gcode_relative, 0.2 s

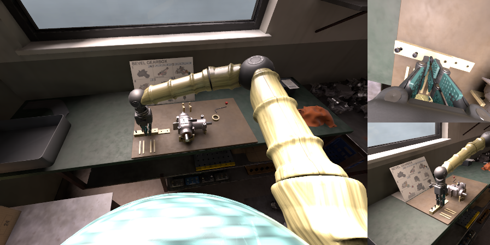R 657 184 68, -1 0 -100, 12 -99 0, 9. Base. Head -2 49. Camera 128 -3 735, 66 -2 -75, -3 -100 0

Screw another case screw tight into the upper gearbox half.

G91 G1 X0.3 Y0.3 Z10.2 A0.0 B0.0 C0.0 S0.3
